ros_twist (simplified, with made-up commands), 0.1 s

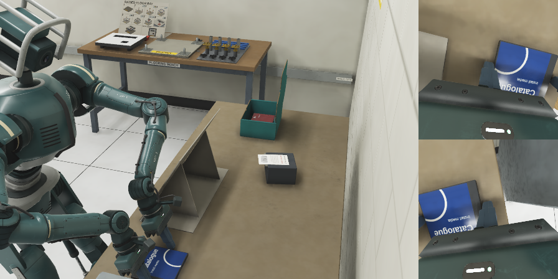R 503 -235 817, 42 -1 -91, -1 -100 1, 0. L 504 -67 817, 41 0 -91, 0 -100 0, 0. Base. Camera 924 -1090 1757, -25 85 -46, 96 29 1

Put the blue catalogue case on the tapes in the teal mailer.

right_twist: {linear: {x: 0.007, y: 0.026, z: -0.002}, angular: {x: 0.00, y: 0.00, z: 0.00}}
right_gripper: {position: 0.000}
left_twist: {linear: {x: 0.006, y: -0.025, z: -0.002}, angular: {x: 0.00, y: 0.00, z: 0.00}}
left_gripper: {position: 0.000}
cmd_vel: {linear: {x: 0.000, y: 0.000}, angular: {z: 0.00}}
